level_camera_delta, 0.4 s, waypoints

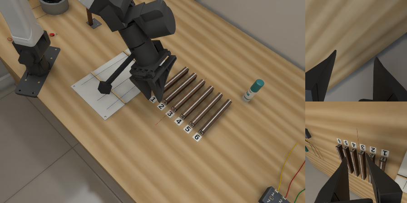R 58 504 320, 51 82 -26, -65 57 50, 38. L 22 470 963, 1 100 -2, 20 1 98, 75. Camera 1399, 9 85 52, 99 -11 0

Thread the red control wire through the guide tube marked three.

done
